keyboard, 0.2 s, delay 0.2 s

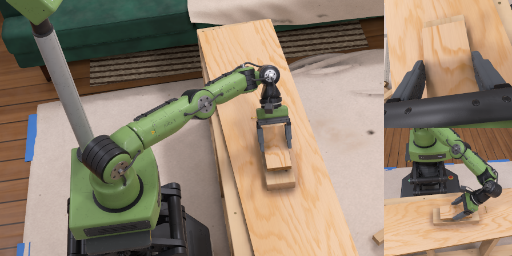R 102 1569 1140, 5 73 -68, -100 0 -7, 74. Camera 2220, -8 78 62, 99 10 0

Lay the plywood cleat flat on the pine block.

> a1 f5 w1 x10
